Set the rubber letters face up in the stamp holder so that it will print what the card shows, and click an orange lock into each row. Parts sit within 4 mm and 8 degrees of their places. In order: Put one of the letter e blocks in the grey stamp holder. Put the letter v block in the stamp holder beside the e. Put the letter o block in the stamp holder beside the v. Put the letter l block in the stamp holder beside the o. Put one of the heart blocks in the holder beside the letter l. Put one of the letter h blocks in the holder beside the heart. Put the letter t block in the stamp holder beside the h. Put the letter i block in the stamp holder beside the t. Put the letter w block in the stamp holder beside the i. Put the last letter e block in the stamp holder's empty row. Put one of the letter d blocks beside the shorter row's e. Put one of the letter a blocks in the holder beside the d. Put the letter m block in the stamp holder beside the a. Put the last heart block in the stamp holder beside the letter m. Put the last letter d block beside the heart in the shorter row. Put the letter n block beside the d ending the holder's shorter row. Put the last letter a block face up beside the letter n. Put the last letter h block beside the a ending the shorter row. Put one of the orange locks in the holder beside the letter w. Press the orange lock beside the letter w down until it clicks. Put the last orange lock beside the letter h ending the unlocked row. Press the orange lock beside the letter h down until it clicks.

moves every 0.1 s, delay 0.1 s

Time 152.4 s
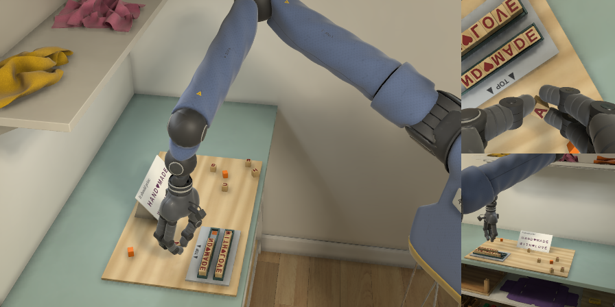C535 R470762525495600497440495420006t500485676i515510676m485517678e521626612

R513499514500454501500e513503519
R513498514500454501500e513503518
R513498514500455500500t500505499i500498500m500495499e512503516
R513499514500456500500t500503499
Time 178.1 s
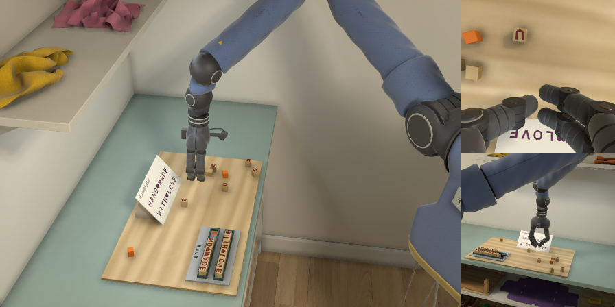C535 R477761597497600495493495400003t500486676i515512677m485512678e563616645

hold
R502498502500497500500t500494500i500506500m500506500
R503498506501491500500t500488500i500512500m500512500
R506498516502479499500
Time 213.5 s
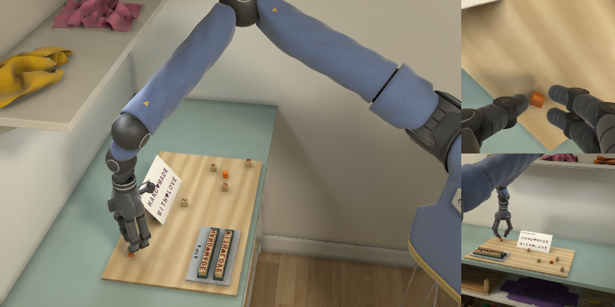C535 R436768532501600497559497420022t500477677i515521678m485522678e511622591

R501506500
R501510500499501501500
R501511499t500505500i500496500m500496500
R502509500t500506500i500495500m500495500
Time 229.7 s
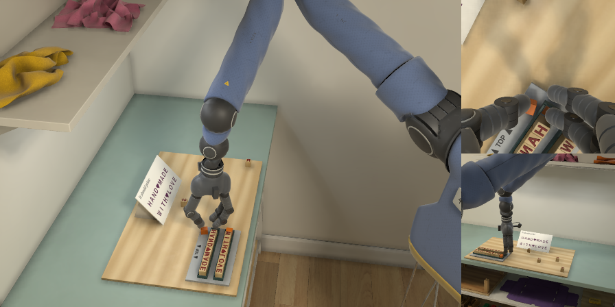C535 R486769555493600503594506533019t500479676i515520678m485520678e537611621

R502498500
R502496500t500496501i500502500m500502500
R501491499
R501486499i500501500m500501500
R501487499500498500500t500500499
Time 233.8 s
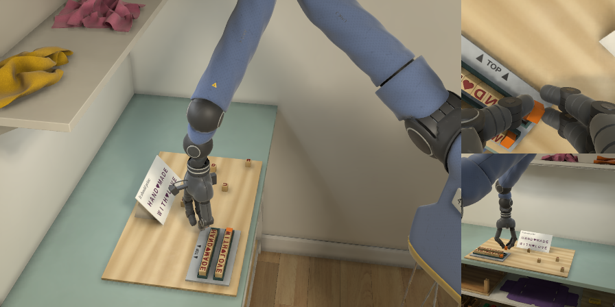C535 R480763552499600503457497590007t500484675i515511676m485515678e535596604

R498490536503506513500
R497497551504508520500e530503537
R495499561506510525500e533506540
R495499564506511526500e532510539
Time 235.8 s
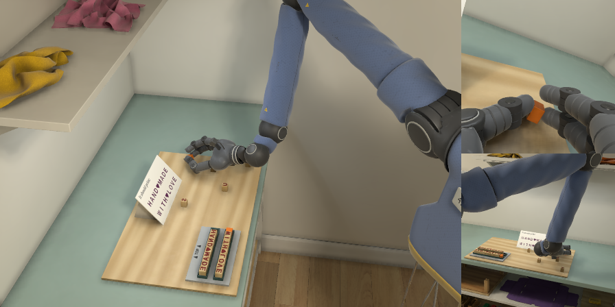C535 R470772639420535548535463586006t500484675i515511676m485515678e550632643

R501500499501500501500e496507501
Re501505503
hold
hold
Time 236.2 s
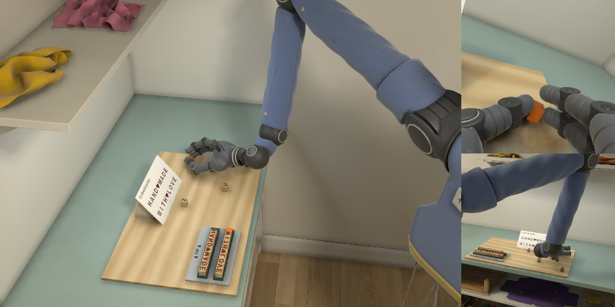C535 R469773639419534549536462585006t500484675i515511676m485515678e548633642

R502500499e498503501
R502501499e494502497
R501502499e493502497
R501502499e493502497
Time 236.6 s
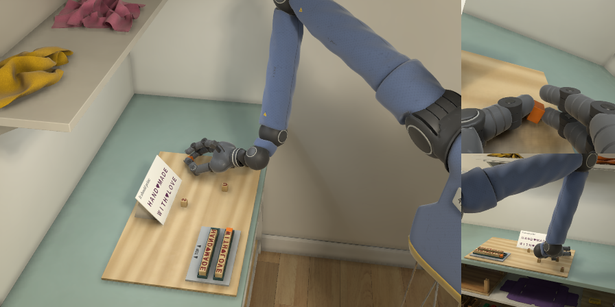C535 R469774639419534549536462585006t500484675i515511676m485515678e545632640

R502501500500500500500e494501496
R502498500e508504507
hold
hold
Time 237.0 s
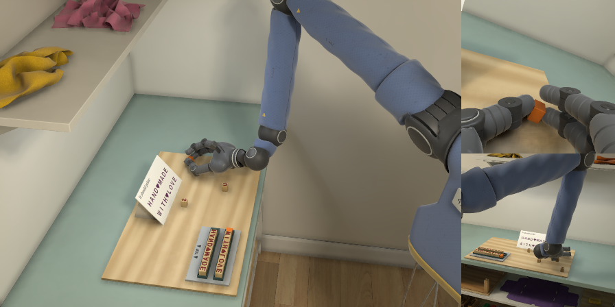C535 R469774639419534549536462585006t500484675i515511676m485515678e545632640

hold
hold
hold
Rt500501500m500497499
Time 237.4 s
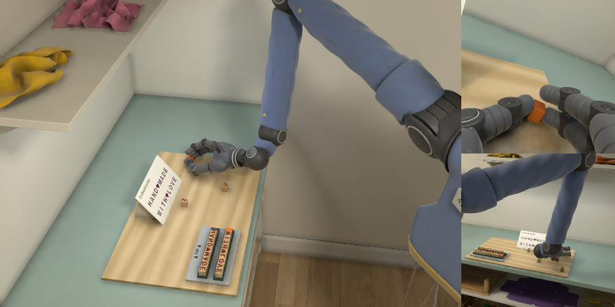C535 R469774639419534549536462585006t500484675i515511676m485515678e545632640

Rt500501500m500499500e499501500
Rt500499500i500502500m500502500
Rt500497500i500503500m500503500
Rt500496499i500505500m500504499
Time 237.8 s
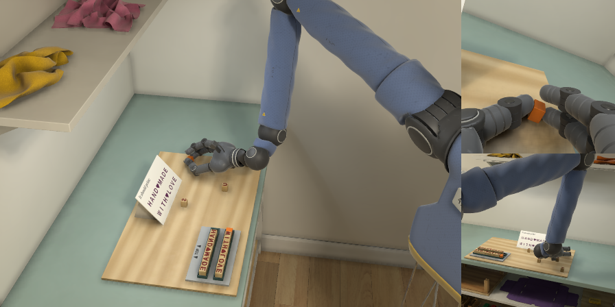C535 R469774639419534549536462585010t500482676i515512676m485517678e544631639

Rt500492500i500510501m500509500
Rt500493501i500510501
Rt500495501i500508501
Rt500497501i500505501
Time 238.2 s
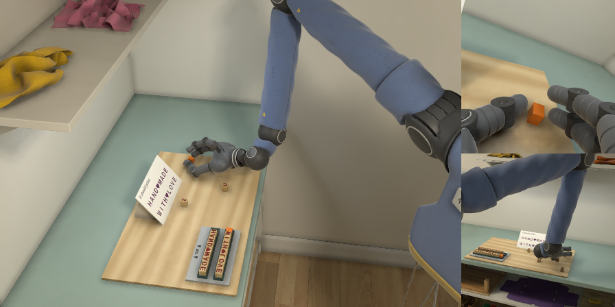C535 R469774639419534549536462585027t500475676i515522677m485525678e544631639

hold
R502497499e500500501
R502494499e499495498
R501487499499500500500i500501500e504485496
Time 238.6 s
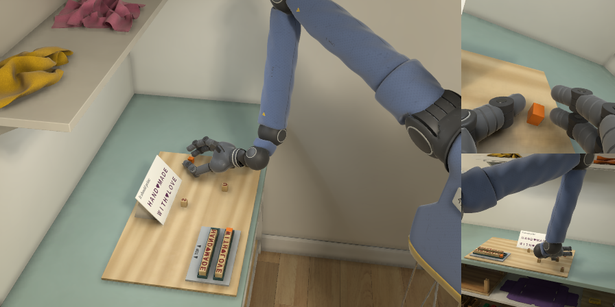C535 R469773639419534549536462585029t500473677i515525678m485526678e543630637

R501478499498500499500e514472497
R502477499496501498500t500501500i500499500m500499500e524470503
R502484500494502498500t500504499i500497499m500497499e531480513
R502492501492503498500t500501500i500499500m500499500e530488516
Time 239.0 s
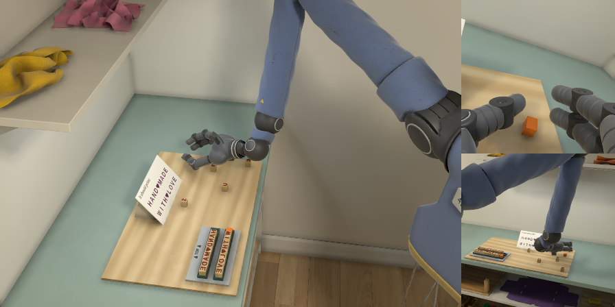C535 R469765638421538547536467587028t500475676i515524678m485525678e550617637

R501494501491503497500t500503499i500498499m500497499e523489510
R501493500491503497500t500501500i500498500m500498500e515486503
R501493500488505496500i500499500m500499500e517487503
R501495500483508495500t500504499i500498500m500497499e521488506
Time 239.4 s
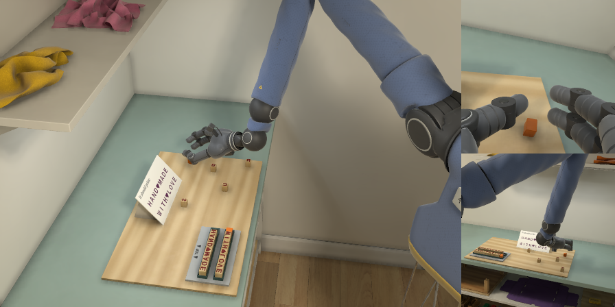C535 R469764639425548545540479589024t500476676i515522677m485523678e559611639

R501496502480510495500t500499501i500502501m500501501
R501496502477513493500t500501500i500499500m500499500
R500496502473517491500t500498501i500501501m500501501
R499495503471520489500i500499500m500499500
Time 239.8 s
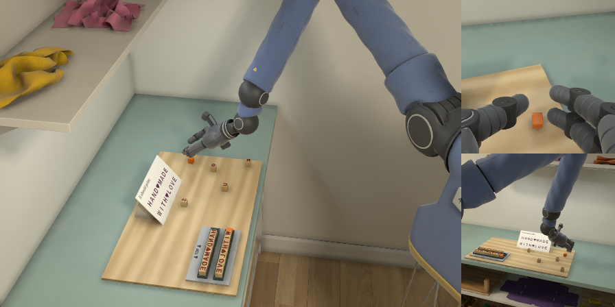C535 R469764639438569538556505583023t500477676i515522678m485522678e568604640

R499495503471522488500
R498496503473523487500
R498497503476525486500e497508503
R498497503478526485500
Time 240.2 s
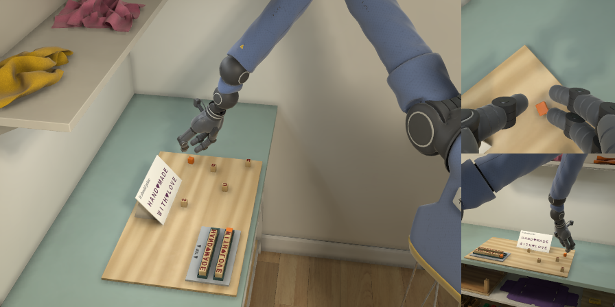C535 R469763641464590523583520553023t500476677i515522678m485522678e572603641

R498498503479527484500
R498498503482527484500
R498499503484527484500
R498503502488524486500
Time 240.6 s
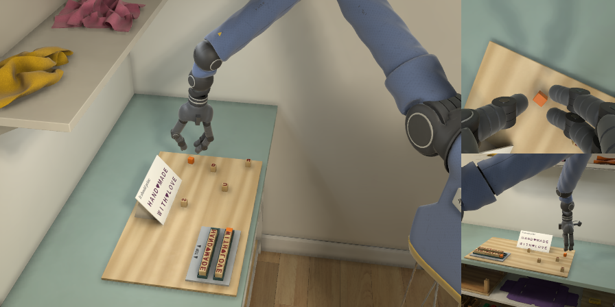C535 R469763642492600505599508510023t500476677i515522678m485522678e566611644

R499509501493520489500
R500510500496513493500
R501506500499506497500t500501500
R502502499500502500500
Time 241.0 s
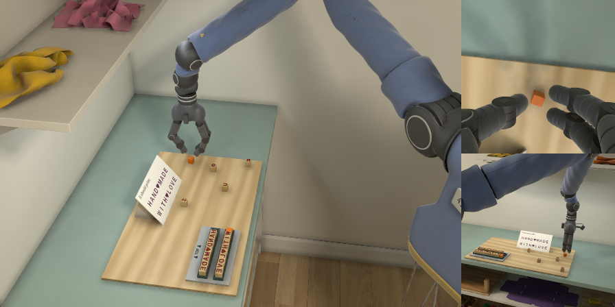C535 R469767642504600498599496488023t500476677i515522678m485522678e561619645

R502500499
hold
hold
R500503500501496500500
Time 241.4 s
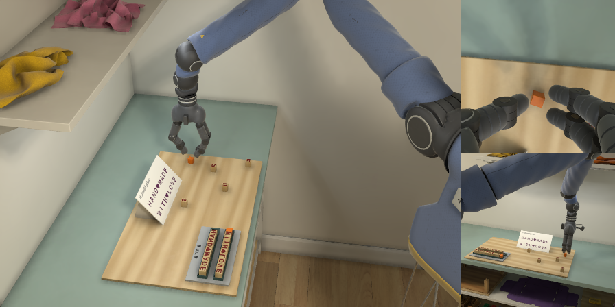C535 R469768642503600498599496488022t500477677i515522678m485522678e561620645

R500507499501492500500
R501510499500493500500
R501510499500496501500t500504500i500496500m500496500
R501508500t500505500m500495500
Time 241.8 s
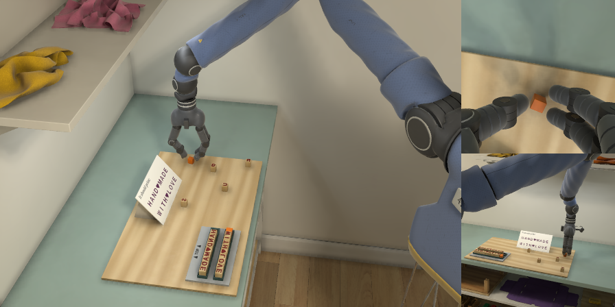C535 R469772642504600499600496497020t500478677i515521678m485521678e558621644

R501505500t500505500i500495500m500495500
Rt500505500i500495500m500495500
Rt500501500i500495500m500501500
Rt500502499i500500499m500498499
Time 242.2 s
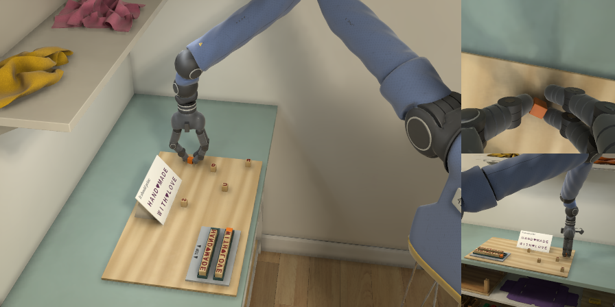C535 R468774642503600499600497497011t500483677i515515678m485518679e558623645

Rt500504498i500499499m500496498
R502497498t500506498i500498499m500494498
R503491495t500507497i500496498m500492497
R504482488500499500500
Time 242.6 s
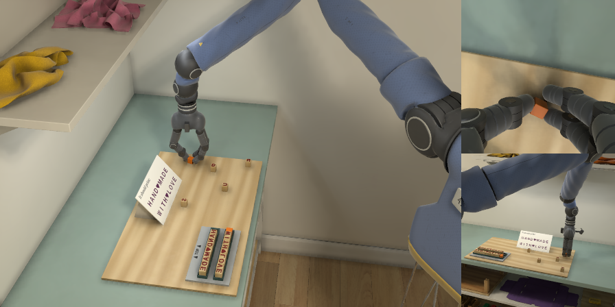C535 R469773641503600499600497497008t500485676i515513676m485518678e558622645

R508470472500497499500t500507497i500497499m500491497
R512464455500495499500t500506498
R515473441499494499500
R518487434499494499500
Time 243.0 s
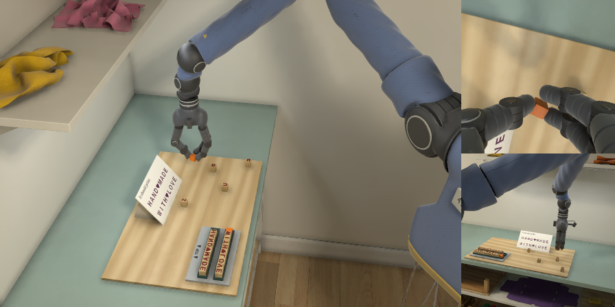C535 R473761623504600499600496504006t500485676i515510675m485518678e561612641

R518497431499493498500e487498491
R518499431499493498500e483499489
R519499430499493498500
R519499430499493498500
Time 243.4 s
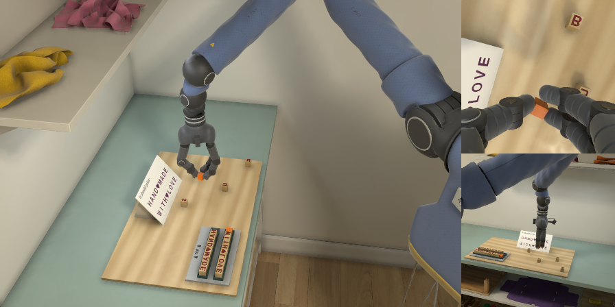C535 R481760594506600500599494514006t500485676i515510675m485518678e556610636

R519499429499493499500
R518499431498493499500
R517499437498494498500
R514501447498495498500
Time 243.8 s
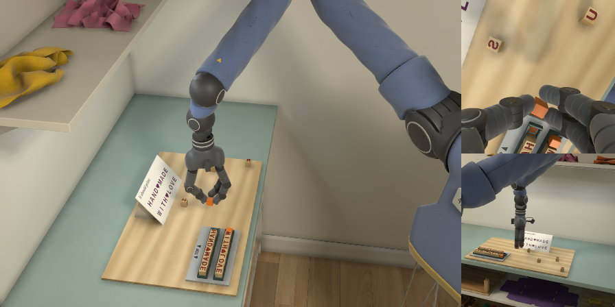C535 R488760565508600500597492524006t500485676i515510675m485518678e545609627

R509509464499496499500
R505517480
R502517491
R501512495
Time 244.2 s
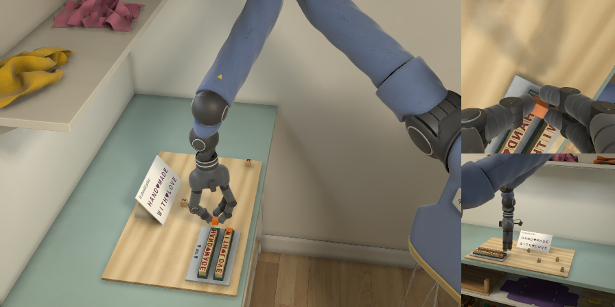C535 R491767554509600500596491527006t500485676i515510675m485518678e536611620

R500505497
hold
R501498500
hold
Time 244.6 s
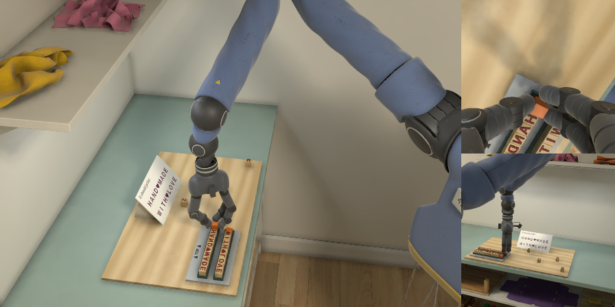C535 R490768553509600500596491527006t500485676i515510675m485518678e536612620

hold
hold
R501499499499499501500
R501501497
R501503497500499501500
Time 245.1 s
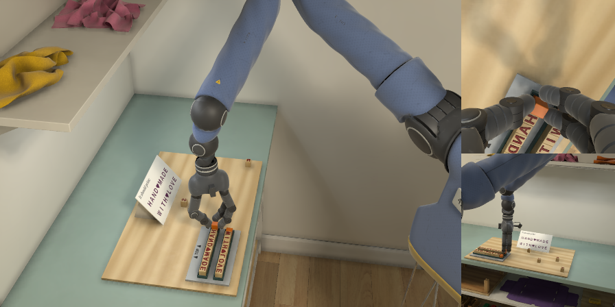C535 R490769553508600499596492528006t500485676i515510675m485518678e536613621

R501504498
R501503499
R501502500
R501501500
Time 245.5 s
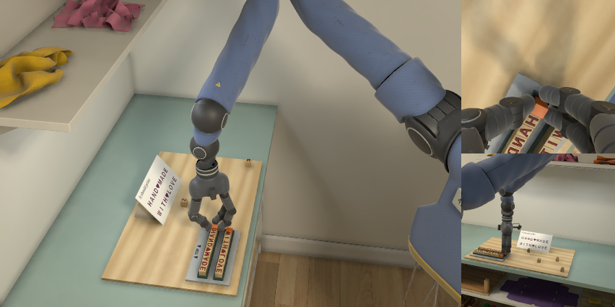C535 R490771553508600499596493529006t500485676i515510675m485518678e535613620

hold
hold
hold
Rt500504498m500492497
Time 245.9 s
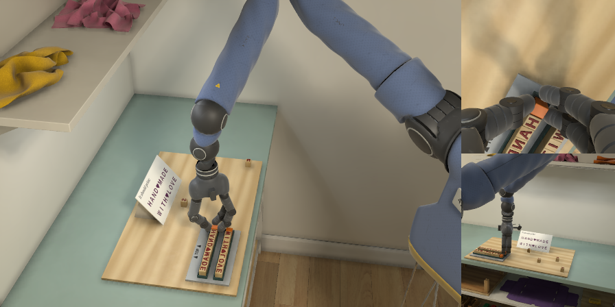C535 R490771553508600499596493529006t500485676i515510675m485518678e534614620

Rt500501499m500497499
Rt500499500i500501500m500501500
Rt500498500i500502500m500502500
Rt500498500i500503500m500502500
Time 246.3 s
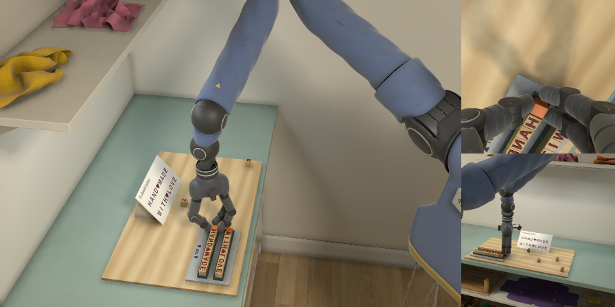C535 R490771553508600499596493529009t500484676i515511675m485519678e534614620

hold
Rm500501500
Rt500498500i500503501m500499500
Ri500504502
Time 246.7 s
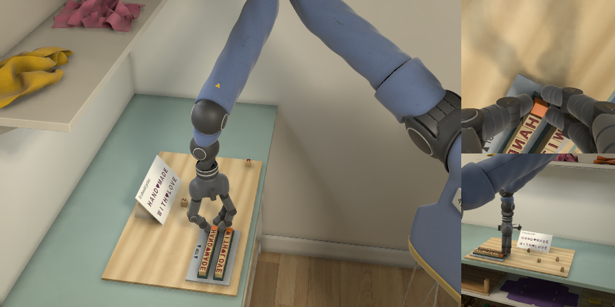C535 R490771553508600499596493529013t500482676i515513676m485520678e534614620

Rt500498501i500505502
hold
hold
hold
R501497499
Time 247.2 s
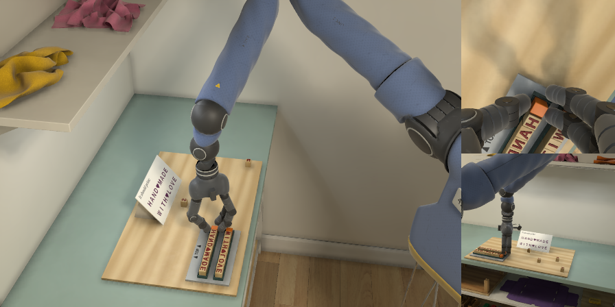C535 R490771553508600499596493529017t500480677i515518677m485519678e534614620

R501495499
R501492500
R501488500
R500485501501499502500t500499500i500502501m500501500
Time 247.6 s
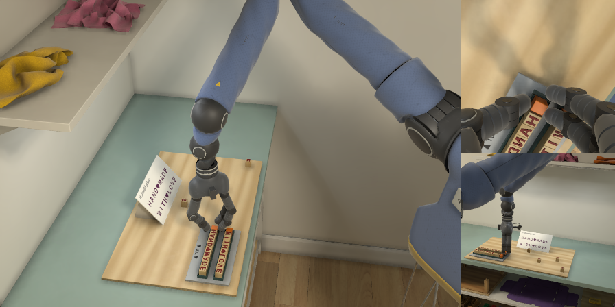C535 R490769553508600499596493529017t500480677i515518678m485519678e536612620

R498487502502499505500
R496491503503500507500
R495496504503501508500i500501500
R496500504502500508500e502500501
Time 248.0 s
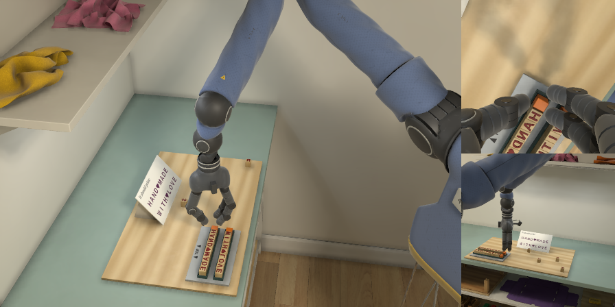C535 R488765554500600502596499529019t500479677i515520678m485520678e538610621

R498504502501500505500e499502500
R500505500501500502500e496505500
R501506499
R501506500
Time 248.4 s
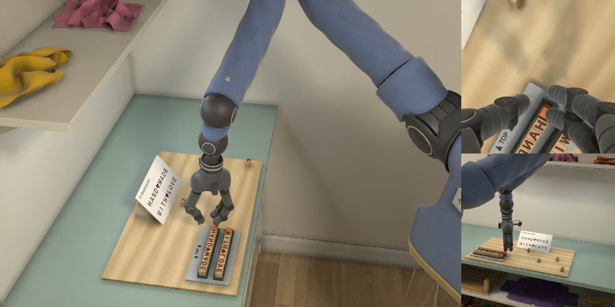C535 R487767555494600504596505529019t500479677i515520678m485520678e538610620

R501507500
R500509500m500502502
hold
Rm500504504
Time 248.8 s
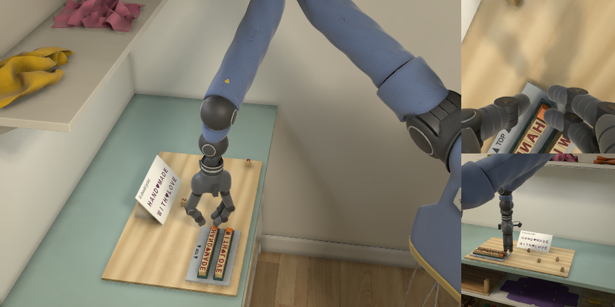C535 R487768555495600503595504529018t500479677i515520678m485518675e537611621

hold
Rm500505505
R500508500
R500510500m500505506
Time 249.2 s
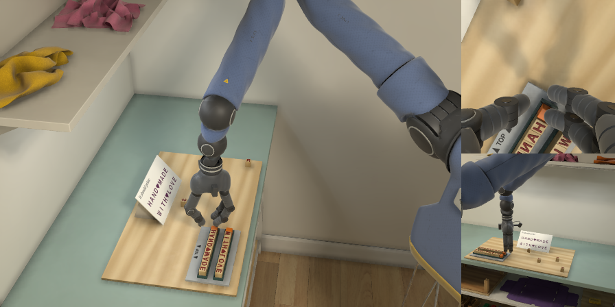C535 R487768555496600503595503530018t500479677i515520678m485519676e537611621

R500512499m500505506
R500514499m500506506
R500516499
Rm500508507
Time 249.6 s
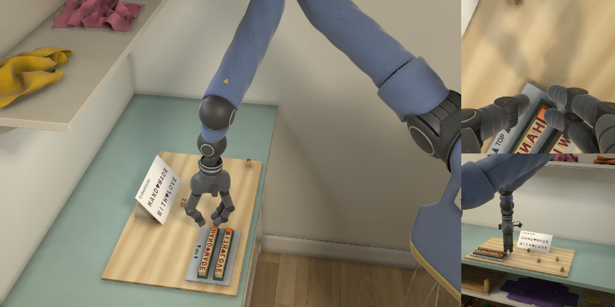C535 R487768555496600503595503530018t500479677i515520678m485517675e537612621

R499516499m500510508
Rm500511509
Rm500513510
Rm500514510
R498512499m500515510
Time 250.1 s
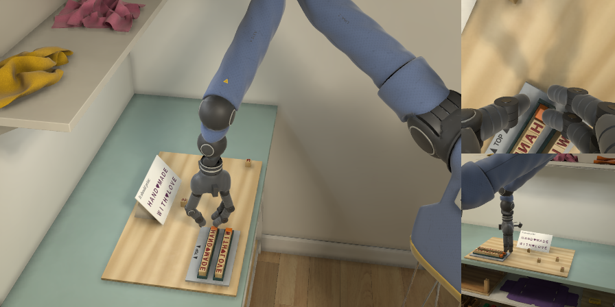C535 R487768555496600502595503530017t500479677i515520678m485516675e537612621

R499510499m500516510
R499508499m500517509
R500506500
R501504500m500516507
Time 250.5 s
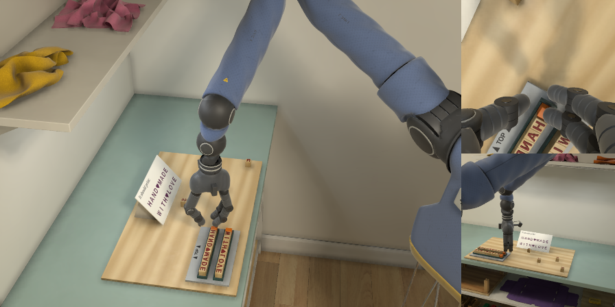C535 R486767555496600502595503530018t500479677i515520678m485518679e538611621

R503502500t500497500i500502500m500518505
R503497500t500489500i500511500m500528503
R504490501t500485500i500515500m500535500
R504474501501500500500m500528498
